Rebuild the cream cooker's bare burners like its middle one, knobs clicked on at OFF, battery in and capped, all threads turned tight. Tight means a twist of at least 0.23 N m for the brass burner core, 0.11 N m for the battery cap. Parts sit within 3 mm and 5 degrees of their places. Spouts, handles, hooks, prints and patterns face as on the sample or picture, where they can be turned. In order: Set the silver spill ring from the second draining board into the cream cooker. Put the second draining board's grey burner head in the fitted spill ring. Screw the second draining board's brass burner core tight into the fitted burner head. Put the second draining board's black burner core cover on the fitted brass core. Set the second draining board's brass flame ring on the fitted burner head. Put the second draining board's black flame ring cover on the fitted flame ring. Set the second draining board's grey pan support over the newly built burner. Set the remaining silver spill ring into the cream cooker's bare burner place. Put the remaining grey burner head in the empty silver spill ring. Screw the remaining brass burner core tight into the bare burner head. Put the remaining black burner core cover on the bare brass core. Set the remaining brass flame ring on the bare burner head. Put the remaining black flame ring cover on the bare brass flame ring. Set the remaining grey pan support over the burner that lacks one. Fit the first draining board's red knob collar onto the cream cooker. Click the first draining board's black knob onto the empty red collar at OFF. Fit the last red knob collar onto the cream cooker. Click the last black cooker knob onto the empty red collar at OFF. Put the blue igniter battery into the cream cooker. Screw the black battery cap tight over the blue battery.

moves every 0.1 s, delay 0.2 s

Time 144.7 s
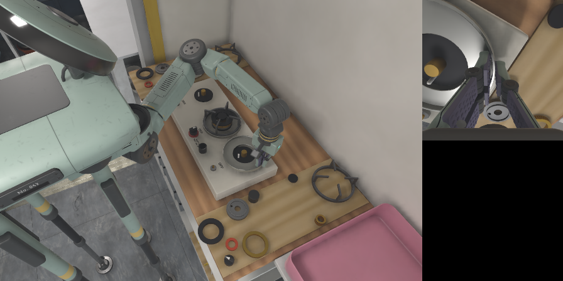C552 R546717392500600500579500439005e487658461

R499504500
R499505500
R500505500
R500504500
R500504499
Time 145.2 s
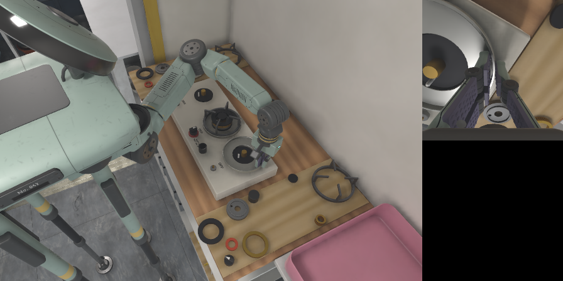C552 R545719392500600500579500439005e487659462

R500504500
R500504500
R500503500
hold
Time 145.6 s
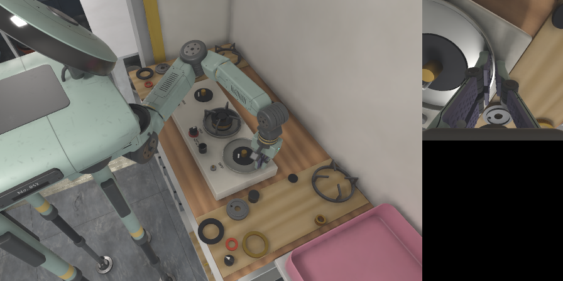C552 R545721392500600500579500439005e487660462

R500500500
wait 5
R500500500500500500512
hold
hold
hold
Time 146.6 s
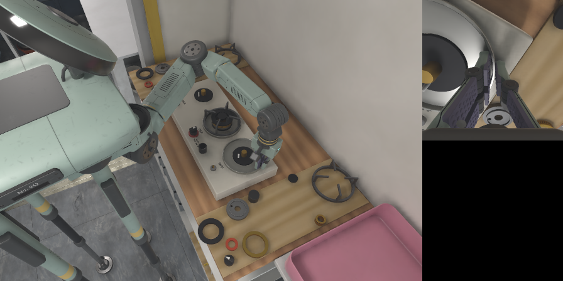C552 R545721392500600500579500439010e488660462

hold
hold
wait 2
R498488497500500500540
R494477491500499500540
